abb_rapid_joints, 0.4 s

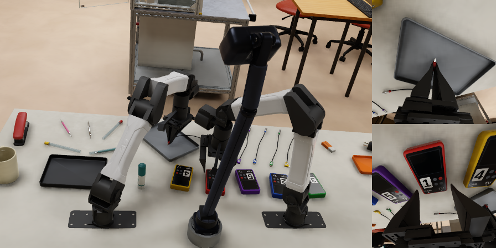R joints 51 7 115 51 102 58, 246 -68 40, 23 -4 -97, 13 99 -1, 75. L joints 32 49 56 74 90 -9, 430 78 27, 2 0 -100, 66 75 1, 5. Camera -826 225 967, 82 -13 -56, -9 -99 10
T_ROB_R: MoveAbsJ [51.1,6.8,115.0,51.4,102.0,57.8], vmax, fine, tool0;
T_ROB_R: g_MoveTo 74.5;
T_ROB_L: MoveAbsJ [32.0,49.1,56.1,74.0,90.5,-9.4], vmax, fine, tool0;
T_ROB_L: g_MoveTo 5.5;

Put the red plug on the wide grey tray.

T_ROB_R: MoveAbsJ [51.2,4.6,106.4,62.2,102.0,57.9], vmax, fine, tool0;
T_ROB_L: MoveAbsJ [32.5,50.2,55.9,74.1,91.6,-9.5], vmax, fine, tool0;
T_ROB_L: g_MoveTo 0.7;
